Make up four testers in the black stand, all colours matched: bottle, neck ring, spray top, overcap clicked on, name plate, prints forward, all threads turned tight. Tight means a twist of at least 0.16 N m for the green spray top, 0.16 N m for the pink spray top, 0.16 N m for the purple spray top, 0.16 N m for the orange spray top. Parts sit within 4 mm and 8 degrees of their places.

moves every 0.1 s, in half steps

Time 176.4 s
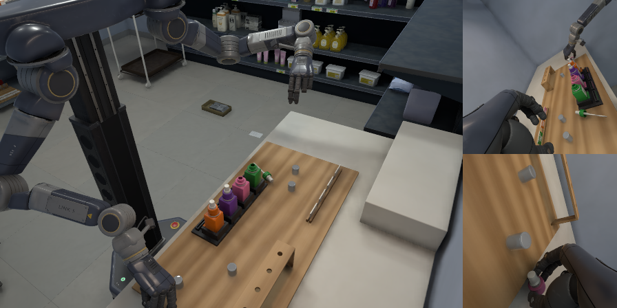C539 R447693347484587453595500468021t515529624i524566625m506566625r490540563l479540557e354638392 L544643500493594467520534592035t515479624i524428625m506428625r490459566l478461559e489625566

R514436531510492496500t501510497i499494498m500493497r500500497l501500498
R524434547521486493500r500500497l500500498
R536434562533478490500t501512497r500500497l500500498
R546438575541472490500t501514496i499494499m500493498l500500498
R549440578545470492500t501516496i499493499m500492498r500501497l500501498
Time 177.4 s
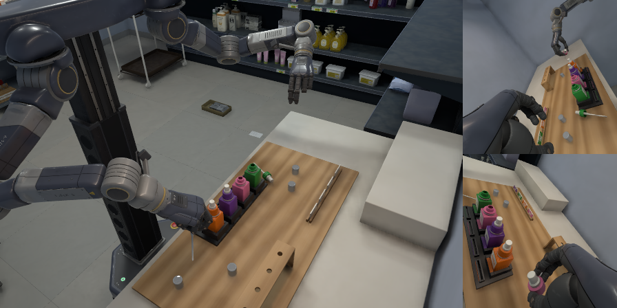C539 R470660387498599516599500514021t516529624i523565625m506565625r490541557l478541551e368619369 L544643500493594467520534592035t515479624i524428625m506428625r490459566l478461559e489625566

R556442580548468509500r499501499
R559444582548468512500t500513496i500493498m500493497
R563448590549468516500t500512497i500494498r500502499e623490491
R564452594549466519500t500511497m500494497e634488505
R562466591547468519500m500494498e631496522
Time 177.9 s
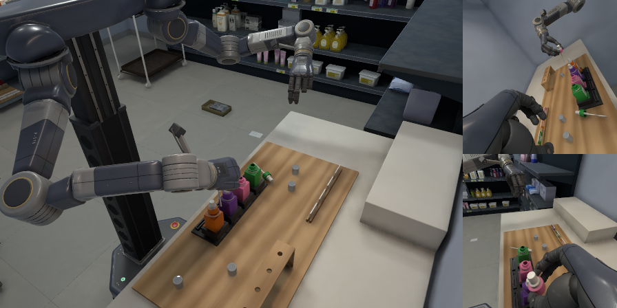C539 R485645412473580554590501544022t515528624i524565625m506565625r490543556l478542551e400616366 L544643500493594467520534592035t515479624i524428625m506428625r490459566l478461559e488625566

R556484585541470519500i499495499e624502538
R550506580535474521500e620504550
R548522574530476521500t501513497e613504563
R535530555521482516500e587504560
R520528534513490510500t501514496i499493498m500493497
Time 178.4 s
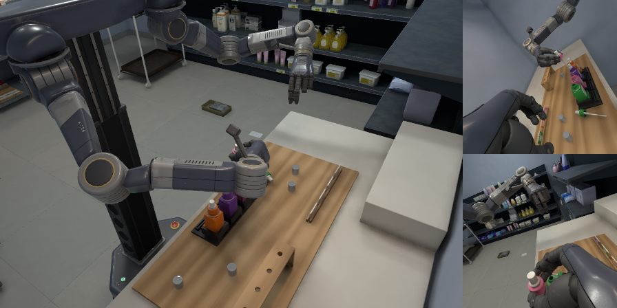C539 R497645432446555564577500564022t515528624i524565625m506565625r490543556l478542551e430617380 L545643500493594467520534592035t515479624i524428625m506428625r490459566l478461559e488625566

R506516514507496504500t501516496m500492497
Rt501514496
Rt501511497i499495498m500494498
R496500499499502499500
R497500500
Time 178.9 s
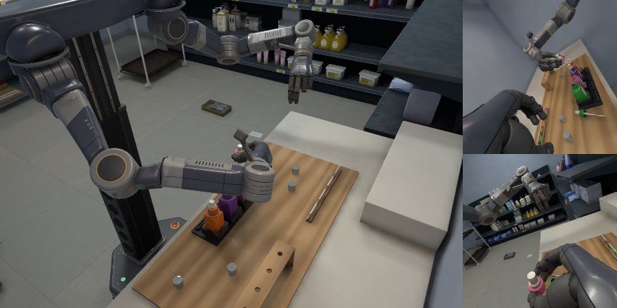C539 R499648435443550565575500566022t515528624i523565625m506565625r490543556l478542551e433617383 L544643500493594467520534592035t515479624i524428625m506428625r490459566l478461559e488625566

hold
hold
hold
R497498497
R496498496
hold
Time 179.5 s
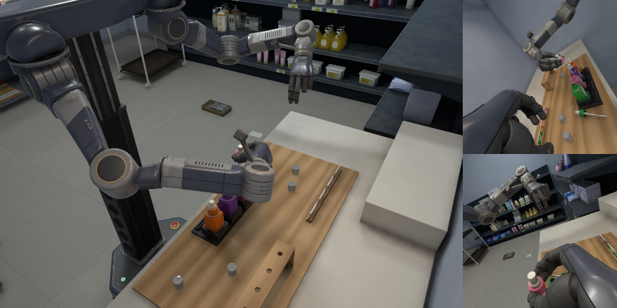C539 R499648435443550565575500566022t515528624i523565625m506565625r490543556l478542551e433617383 L545643500493594467520534592035t515479624i524428625m506428625r490459566l478461559e488625566

hold
hold
R493498501489500489500
R490500504478500480500
R491524503485500484500
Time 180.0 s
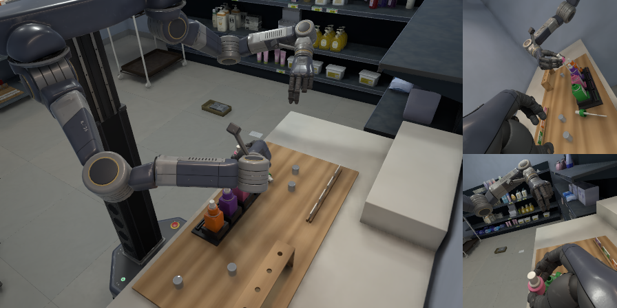C539 R498649435448561559575499566022t515528624i523565625m506565625r490543556l478542551e430617381 L545643500493594467520534592035t515479624i524428625m506428625r490459566l478461559e488625566

R494550500494500494500
R497566500e508516517
R500568500e511514520
R497556500e511514517
R494542500i500495499
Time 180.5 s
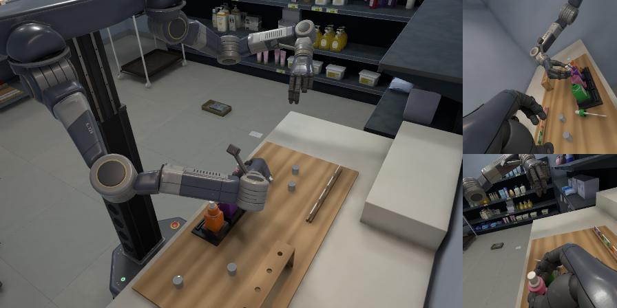C539 R498666435448562559575499566022t515528624i523565625m506565625r490543556l478542551e431622384 L545643500493594467519534592035t515479624i524428625m506428625r490459566l478461559e488625566

R496532499
R497524500
R497512500
R497504500
Rt500513497i499494499m500493498
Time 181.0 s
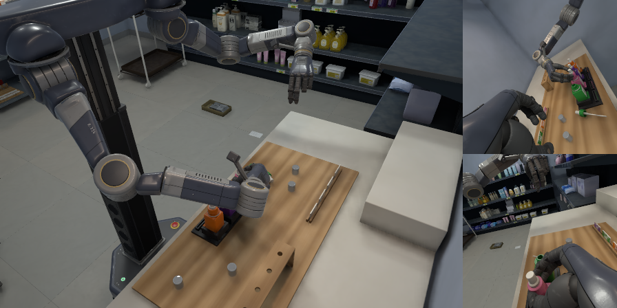C539 R499670435449562559575499566022t516528624i524565625m506565625r490543556l478542551e432623386 L544643500493594467520534592035t515479624i524428625m506428625r490459566l478461559e488625566

Rt500515496i499493498m500492497
R496502499t500512497i499495499m499494498
Rt500504499i500498499m499498499
Rt500499500i500501500m500501500
Rt500498500i500502500m500502500
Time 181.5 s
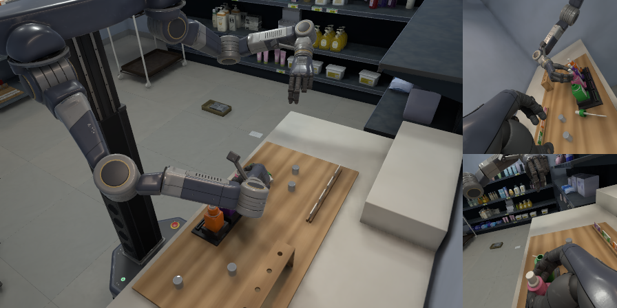C539 R499670435449562559575499566024t516527624i524566625m506566625r490543556l478542551e432623386 L545643500493594467520534592035t515479624i524428625m506428625r490459566l478461559e488625566

Rt500497500i500504500m500503500
Rt500496500i500505500m500504500
Rt499496500m500505500r500498504l500500503
Rt499497500i500503500l500499503
Rr500498507l501498506
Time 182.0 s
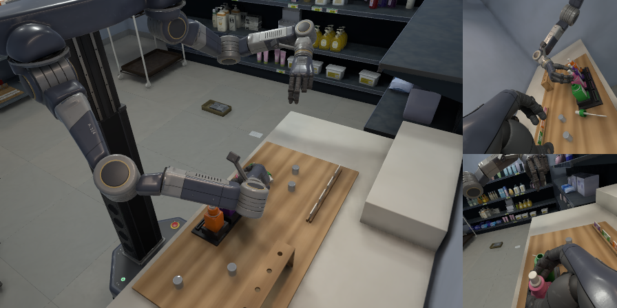C539 R498670435449562559575499566035t516522624i524572625m506572625r490541559l478541554e431623386 L545643500493594467520534592035t515479624i524428625m506428625r490459566l478461559e488625566

Rr500499504
R497494500r500500504l500500503 L493500496t500502500i500498500m501498500
R497470500r500500502l500500502 L480504477503488497500
R496446496r500500502 L464508457507476499500m500498500
R483432480497500494500r500500502 L447510437510466499500e455536505
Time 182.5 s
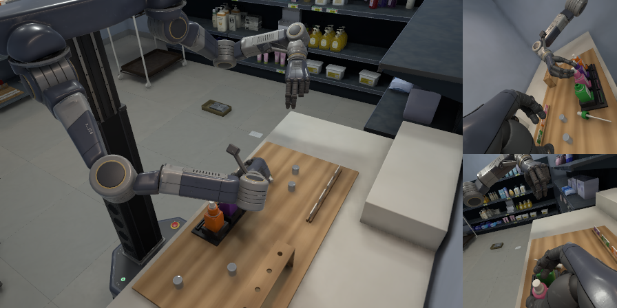C539 R498663434449563558575499566035t515522624i524572625m506572625r490541565l478540559e430622384 L540644494497595470508530595039t515480624i524426625m506426625r490459566l478461559e484629566

R472430463493500487500l500500501 L434514422513458499500e452538502
R462436447490502482500r500499501e442480450 L428514413514452500500e460538491
R454446433489504477500e432484451 L430514412513452502500e476532481
R447458423487504476500e423490458 L431514410513452502500
R443466416486504474500e418494465 L431516410513452502500
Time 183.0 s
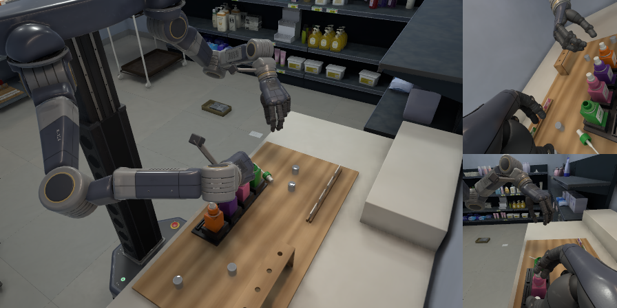C539 R489649419463576553576492565035t515522624i524572625m506572625r490540566l478540559e413618371 L524649472506598483470518593039t515480624i524426625m506426625r490459566l478461559e476638563

R434474405485504473500e408498472 L431514413511452503500
R429480396482506470500e400502481 L434514413511450506500
R429486396482506470500e404504491 L436516415510450507500
R431490402485506473500e414504501 L436516415510450507500e566494382
R434490405486508474500e422506507 L438516418510452507500e562482372
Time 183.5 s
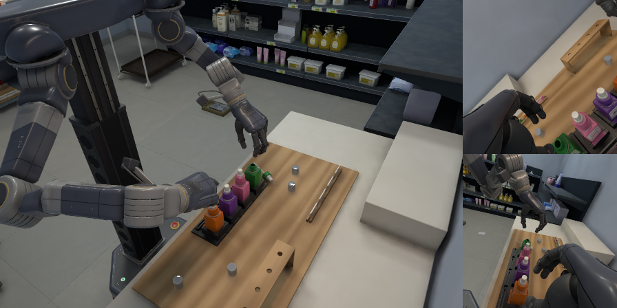C539 R471644387492591541576479562035t515522624i524572625m506572625r490540566l478540559e386619366 L505654446504600497427505568039t515480624i524426625m506426625r490459566l478461559e489641538

R436492406483508474500e428506512 L445516425507456507500e536486372
R436494409483508474500e435506514 L461520449503472506500
R434492410485510476500e443506517 L480522477501486501500
R437492413485510476500e452506517 L492514497
R444492420485510479500e462504515 L497504503
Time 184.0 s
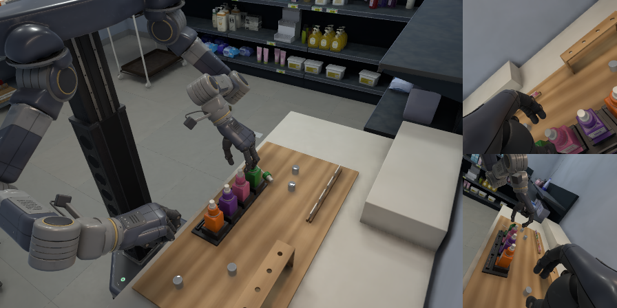C539 R455643360519595527575469558035t515522624i524572625m506572625r490540566l478540559e368621370 L498659436501600501415500553039t515480624i524426625m506426625r490459566l478461559e494640519

R457494436489508483500e474502511
R471498456492506489500e484500507
R485498479494502494500
hold
hold
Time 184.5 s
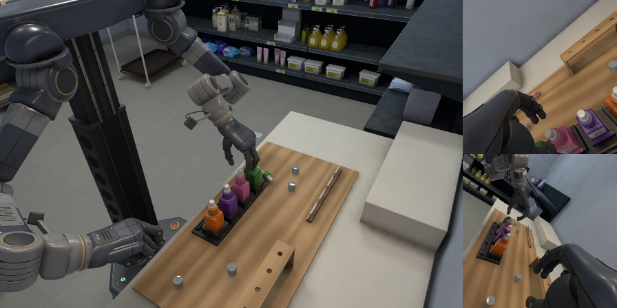C539 R450642352527594521574466558035t515522624i524572625m506572625r490540566l478540559e363621372 L498659436501600501415500553039t515480624i524426625m506426625r490459566l478461559e494640519

hold
hold
hold
R500500506 L499498504
R501498507 L500498506
hold
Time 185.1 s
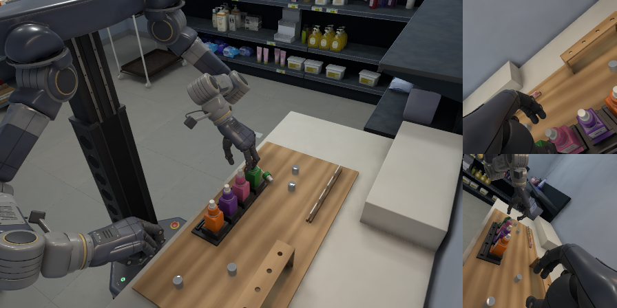C539 R450642352527594521574466558035t515522624i524572625m506572625r490540566l478540559e363622372 L498658436501600501415500553039t515480624i524426625m506426625r490459566l478461559e493640520

hold
hold
L499522501499500501500
L499544501
L497546503
L497538503499502501500t500495500i500504500m500504500
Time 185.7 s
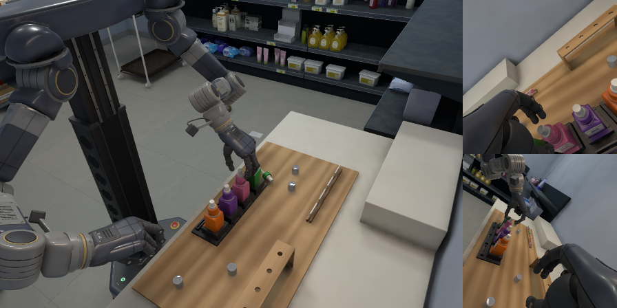C539 R450642352527594521574466558035t515522624i524572625m506572625r490540566l478540559e363622372 L498666436500600500415500553039t515480624i524426625m506426625r490459566l478461559e490643523

L497522503t500488500i500512500m500512500
R500500503 Lt500491500i500509500m500509500
Lt501491498i499504499m500503499l501500499
Lt502481494i498507498m500507497r500500497l501500497
Lt503471489i498513496m500512495
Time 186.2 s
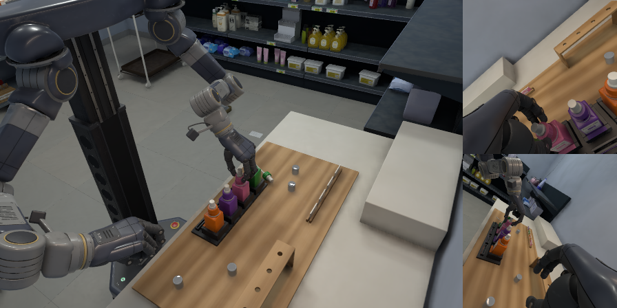C539 R450642352527594521574466558035t515522624i524572625m506572625r490540566l478540559e364622372 L497669436499600500416500554021t515470624i524434625m506433625r490459565l479461558e488644524

L500500503500502500500t503472489i498516495m500515494r500500497
L500500503500520500500t503472488i498517494m499516493r500500497l501500498
L500500503500542500500t502473489i497516495m499515494l501500498e515486535
L500500503500566500500t502476491i497513496m499513495r500500497l500500498
L499500504500586500500t500483495i498509498m500509497r500500497l500500498
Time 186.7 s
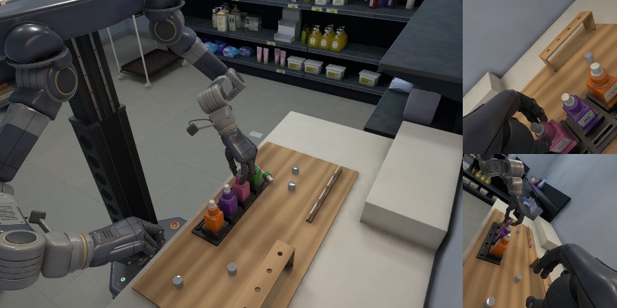C539 R450642352527594521574466558035t515522624i524572625m506572625r490540566l478540559e364622372 L498669436500600501436499577019t516469624i524435625m506435625r490460560l479461555e491642531

L499500504499596501500i499510497l500500498e546446553
L500502503500598503500t500481494m500510497r500499497l500499498
L500502503500596503500t501480493i498511497m500511496
L499502501499596501500i498510497l500499499
L499502501499596501500t501480493m500510496r499499499l500499499
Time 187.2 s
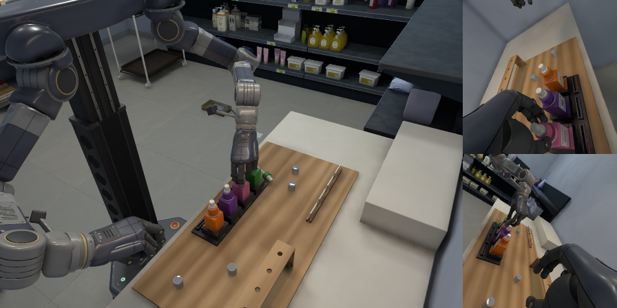C539 R450642352527594521574466558035t515522624i524572625m506572625r490540566l478540559e364622372 L498669436500600501522499598019t515469624i524436625m505435625r490459557l479460552e504626538

L499502501500596503500
L496502501500598503500
L496502501500598500500
L496502501500598500500
L496504501501598501500e511464400
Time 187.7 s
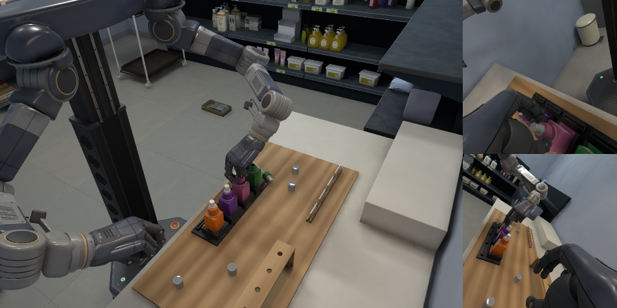C539 R450642352527594521574466558035t515522624i524572625m506572625r490540566l478540559e363622372 L498669436501600500591499542019t515470624i524436625m505435625r490458556l478459551e511618519

L496504501501598501500
L496504501501598501500
L494504503503598500500e485464402
L496504504501596499500t500479493r500499499l500499500
L496504504503578500500
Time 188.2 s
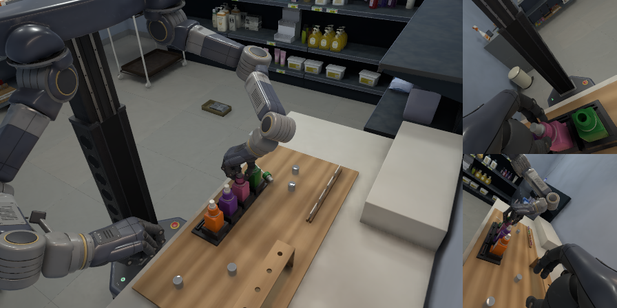C539 R450643352527594521574466558035t515522624i524572625m506572625r490540566l478540559e363622372 L498670436501600499589499454019t515470624i524436625m505435624r490458556l478459551e510609495

L496504504503556500500
L496504504501530499500
hold
L496504504501502501500
hold
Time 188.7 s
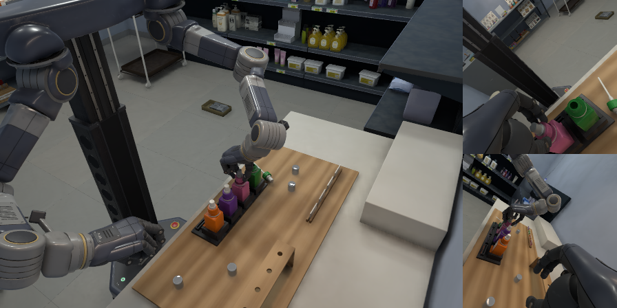C539 R450642352527594521574466558035t515522624i524572625m506572625r490540566l478540559e363622372 L498670436501600500574500433019t515470624i524436625m505435625r490457556l478458551e508607489

hold
Lt499484495i499508498m501508498
Lt500494498i499503499m500503499
Lt500501500i500499500m500499500
Lt500502500i500498500m499498500
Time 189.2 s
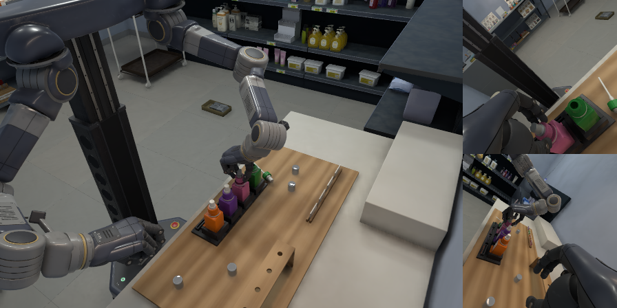C539 R450642352527594521574466558035t515522624i524572625m506572625r490540566l478540559e363622372 L498670436500600500574500433022t515472624i524435625m505434625r490457556l478458551e508607489

Lt500502500i500497500m500497500
hold
L497500503501498499500t500504500i500496500m500496500r500500501
L499500504500480500500t500504500m500497500r500501502l500500503e504498507
L501500504500458500500m501498500r500502506l501502505
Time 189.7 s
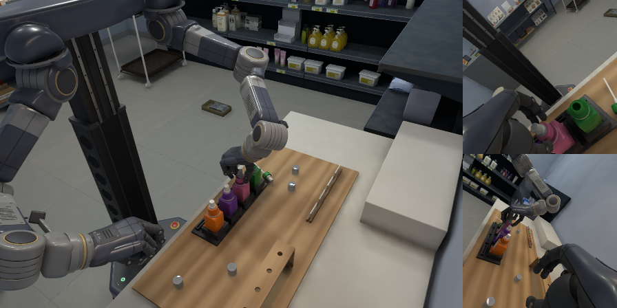C539 R450642352527594521574466558035t515522624i524572625m506572625r490540566l478540559e363622372 L498670436500600501581500441031t515476624i524430625m505429625r490458557l478458553e508607490

L501500504499432499500t500502500i499499500r500501504l501503506
L499500504499412499500i499499500l501502504
L500498506500404500500r500502503e516532585
L500498503500404500500r500502503l500500502
L499498501499404501500r500501503e502534593
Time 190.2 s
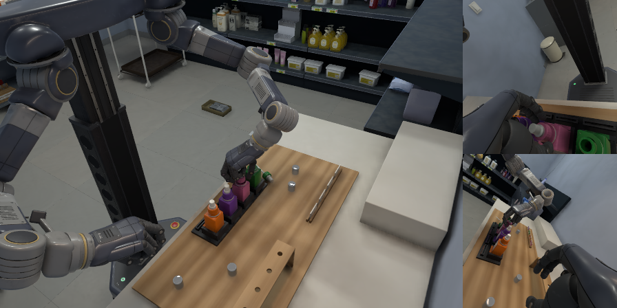C539 R450642352527594521574466558035t515522624i524572625m506572625r490540566l478540559e363622372 L498671436501600501598499522033t515477624i523429625m506429625r490461564l478461558e511615510

L497498503499402501500r500500502
L499500504500402500500l501500501
L499498504499404499500r500499501e480528585
L499498504499404499500r500499501
L500500503500404500500
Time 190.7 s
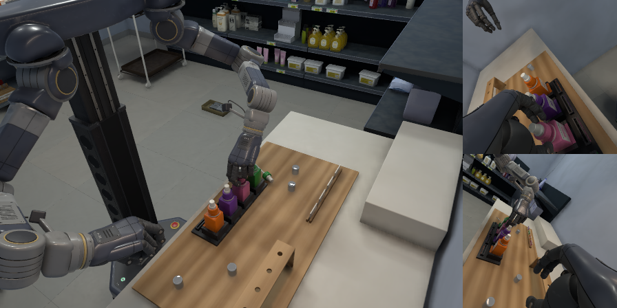C539 R450642352527594521574466558035t515522624i524572625m506572625r490540566l478540559e363622372 L498670436500600501541499591033t515477624i523429625m506429625r490460566l479461560e506624534

L499500501499404501500
L497498503499406501500
L497498503500406500500
L499500501501404499500
L500500500501402499500
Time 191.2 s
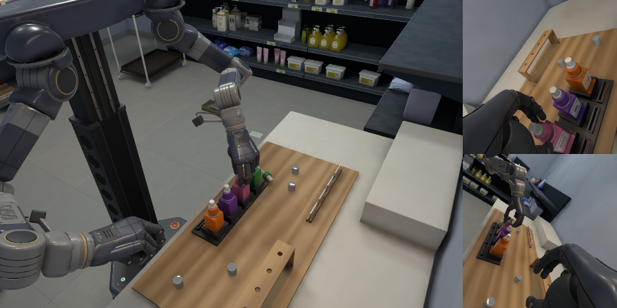C539 R450642352527594521574466558035t515522624i524572625m506572625r490540566l478540559e364622372 L498670436499600500454500589033t515477624i523429625m506429625r490460566l479461560e496636537

L501500501501404499500t500498500i500502500m500502500e462548436
L500502503501420499500t500495500
L499502504501440499500t500499500
L500502506501468499500t500496500i500504500m500504500
L500502506501490499500t500497500
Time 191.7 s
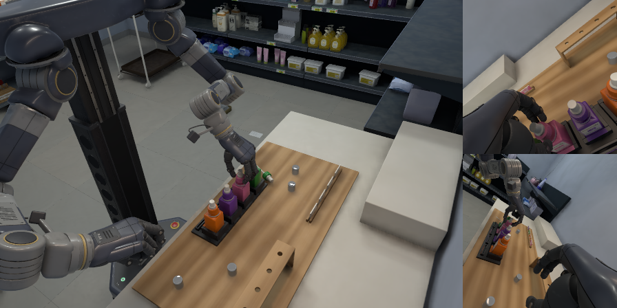C539 R450643352527594521574466558035t515522624i524572625m506572625r490540566l478540559e364622372 L498670436499600499414500551026t515474624i523432625m506433625r490460566l479461560e489644524

Li500504500m500504500
Lt500497500i500504500m500504500
Li500501500m500501500
Lt501485496i499506498m500506498r500500498l500500498
Lt502474490i498511496m499511495r500500497
L500500503500502500500t503472489i498513496m499513494l501500497
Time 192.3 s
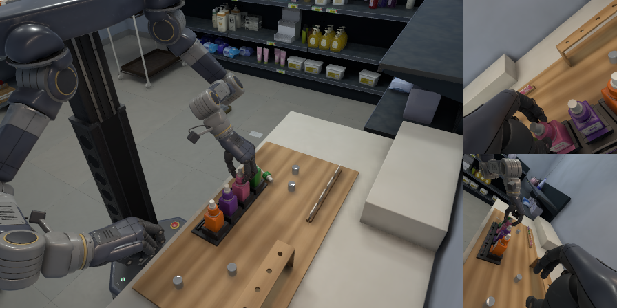C539 R450643352527594521574466558035t515522624i524572625m506572625r490540566l478540559e364622372 L498670436500600499414500551019t515470624i523435625m506435625r490460564l479461558e489644524

L500498503500518500500i498514496m499514494r500500497e511490514
L500498503500540500500r500500497l501499498
L499500504501566501500t502476491l500500498
L499500504501586501500t501477491m500512495r500500497l500500498e536460560
L499500504499596501500t501478492i499513496l500500498
